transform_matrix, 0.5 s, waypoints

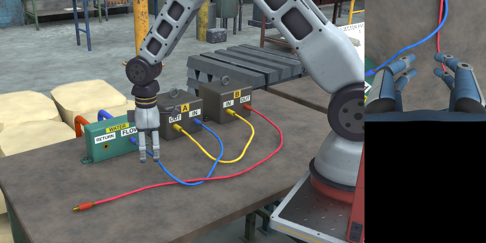R 767 105 928, 0 -1 -100, -68 74 0, 37, tips 18 -27 146, 18 26 146, -18 27 146, -18 -27 146. Camera 86 911 1490, 52 -75 -40, -82 -57 -1
matrix: -0.736 -0.677 -0.003 0.767 -0.677 0.736 -0.007 0.105 0.007 -0.003 -1.000 0.928; gripper: 0.037; thumb: 0.018 -0.027 0.146; index: 0.018 0.026 0.146; middle: -0.018 0.027 0.146; ring: -0.018 -0.027 0.146

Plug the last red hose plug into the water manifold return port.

matrix: -0.482 -0.876 0.002 0.801 -0.876 0.482 0.000 0.276 -0.001 -0.001 -1.000 0.897; index: 0.018 0.027 0.146
